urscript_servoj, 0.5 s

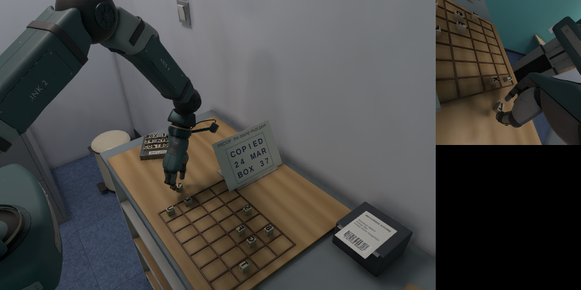R joints -23 56 91 66 168, 463 161 50, 1 14 -99, -84 -54 -9, 17, tips 16 24 124, 16 69 125, 6 44 74. Torso joints 716. Base. Camera 207 -482 655, 43 69 -58, 82 -57 -6
servoj([-0.3981, 0.9693, 1.5826, 1.1581, 2.9270])
rq_move(210)
set_thumb([0.016, 0.024, 0.124])
set_index([0.016, 0.069, 0.125])
set_middle([0.006, 0.044, 0.074])
set_torso([0.716])
set_base([0.000, 0.000, 0.0000])

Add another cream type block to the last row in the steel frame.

servoj([-0.3988, 1.0012, 1.5683, 1.1404, 2.9273])
rq_move(213)
set_thumb([0.016, 0.027, 0.124])
set_index([0.015, 0.067, 0.125])
set_middle([0.006, 0.044, 0.073])
set_base([0.000, 0.000, -0.0003])
